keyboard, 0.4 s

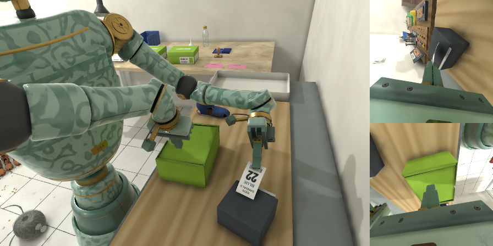R -61 428 513, 11 94 33, -95 0 32, 0. L 150 456 433, -25 41 -88, 27 90 35, 0. Base. Camera 597, -6 57 82, 100 10 0

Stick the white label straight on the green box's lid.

L> a49 r25 w66 i3 q6 l2 x1
